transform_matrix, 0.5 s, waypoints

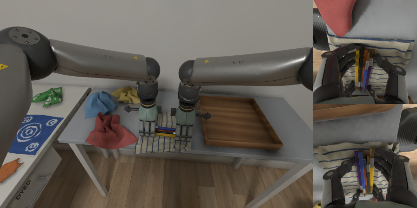R 574 -68 18, -1 0 -100, -100 3 1, 48, tips 0 -33 144, 23 32 147, 0 32 147, -23 32 146. L 582 79 18, 0 0 -100, 100 -3 0, 45, tips 0 32 145, 23 -31 147, 0 -31 146, -23 -31 147. Base. Camera 139 7 551, 75 7 -65, 9 -100 0
right matrix: -0.027 -1.000 -0.005 0.574 -1.000 0.027 0.000 -0.068 0.000 0.005 -1.000 0.018; gripper: 0.048; thumb: 0.000 -0.033 0.144; index: 0.023 0.032 0.147; middle: 0.000 0.032 0.147; ring: -0.023 0.032 0.146
left matrix: 0.031 1.000 -0.001 0.582 1.000 -0.031 -0.001 0.079 -0.001 -0.001 -1.000 0.018; gripper: 0.045; thumb: 0.000 0.032 0.145; index: 0.023 -0.031 0.147; middle: 0.000 -0.031 0.146; ring: -0.023 -0.031 0.147
base: 0.000 0.000 0.000

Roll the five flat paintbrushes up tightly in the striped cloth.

right matrix: -0.024 -1.000 -0.004 0.567 -1.000 0.024 0.000 -0.068 0.000 0.004 -1.000 0.016; gripper: 0.049; thumb: 0.000 -0.033 0.145; middle: 0.000 0.033 0.147; ring: -0.023 0.033 0.147
left matrix: 0.031 1.000 0.002 0.580 1.000 -0.031 0.001 0.079 0.002 0.002 -1.000 0.017; gripper: 0.046; thumb: 0.000 0.033 0.145; index: 0.023 -0.032 0.147; ring: -0.023 -0.032 0.147
